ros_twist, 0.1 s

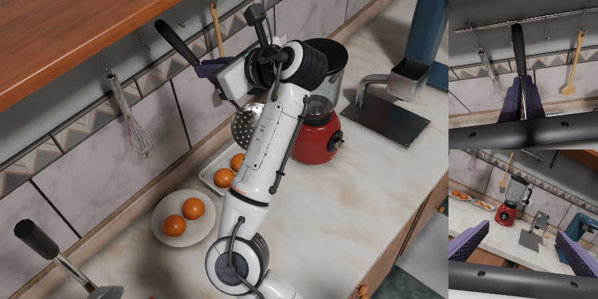R 437 -329 290, 67 74 -7, 73 -63 27, 128. L 616 487 531, 63 63 -44, 71 -71 0, 8. Camera -4 385 1017, 64 10 -76, 0 -99 -13

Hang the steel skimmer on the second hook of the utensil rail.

right_twist: {linear: {x: 0.000, y: 0.001, z: 0.000}, angular: {x: 0.00, y: 0.00, z: 0.00}}
right_gripper: {position: 0.128}
left_twist: {linear: {x: -0.001, y: 0.084, z: 0.026}, angular: {x: -0.25, y: 0.28, z: -0.04}}
left_gripper: {position: 0.000}
